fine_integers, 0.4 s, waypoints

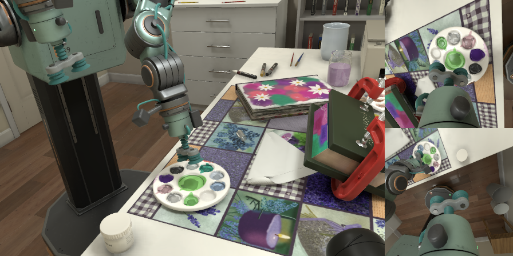R 549 -210 1038, 6 12 -99, 29 -95 -9, 40. L 631 -43 816, 35 -4 -94, -93 11 -35, 40. Camera 1076 -395 1206, -67 56 -48, 67 74 -8
54933,-21005,103790,-30001,-4462,-1218,4000,63099,-4274,81606,-19054,21512,-3888,4000

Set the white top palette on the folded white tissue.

54917,-20978,103809,-30000,-4462,-1217,4000,63584,-4569,80439,-19014,21597,-4057,4000
